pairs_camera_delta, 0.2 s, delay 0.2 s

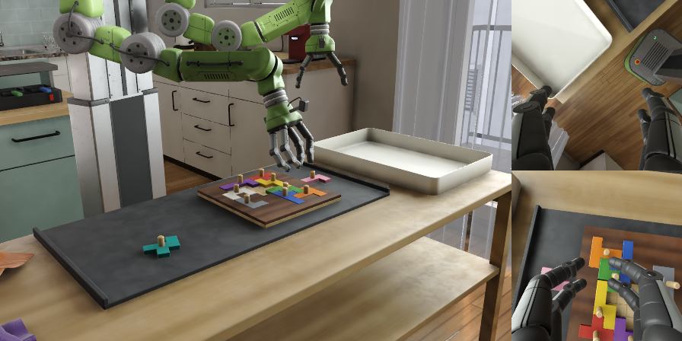R 104 -21 1269, 34 94 1, -67 25 -70, 33, tips 18 -25 147, 18 25 147, -18 24 146, -18 -24 147. L 210 -282 1653, 6 98 21, -100 4 8, 126, tips 18 74 147, 18 -74 147, -18 -74 147, -18 74 147. Base. Camera 484, -2 -95 -32

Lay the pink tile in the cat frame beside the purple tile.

R: position x=+35 y=-19 z=+53 rotation rx=-4.3 ry=+16.0 rz=+0.9 grip=-1 thumb thumb_x=+0 thumb_y=+0 thumb_z=+0 index index_x=+0 index_y=+0 index_z=+0 middle middle_x=+0 middle_y=+0 middle_z=+0 ring ring_x=+0 ring_y=+0 ring_z=+0 | L: position x=+1 y=+0 z=+1 | base forward=+0 left=+0 turn_left=+0.0
